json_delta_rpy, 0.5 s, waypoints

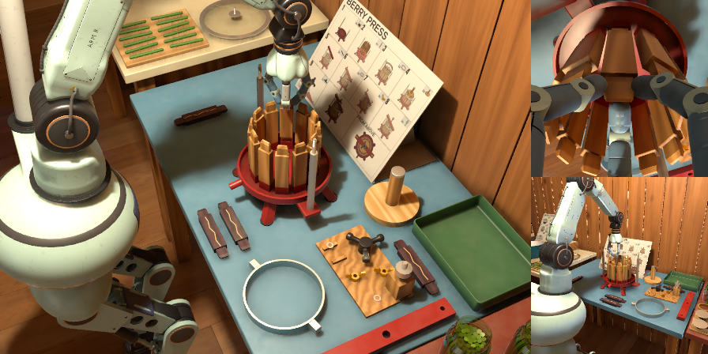R 437 -34 219, 0 0 -100, 50 -87 0, 16, tips 0 -20 146, 16 10 146, -8 5 142. Base. Camera -53 -998 1136, 28 62 -73, 91 -42 -1

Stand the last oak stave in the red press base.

{"arm": {"position": {"x": 4.4, "y": 6.6, "z": -1.8}, "rotation": {"roll": -0.2, "pitch": -0.5, "yaw": 1.3}, "grip": 0.00, "thumb": {"thumb_x": 0.0, "thumb_y": 7.5, "thumb_z": -3.2}, "index": {"index_x": -5.7, "index_y": -8.7, "index_z": -4.0}, "middle": {"middle_x": -0.3, "middle_y": 0.0, "middle_z": -0.1}}, "base": {"forward": 0.0, "left": -0.1, "turn_left": 0.0}}
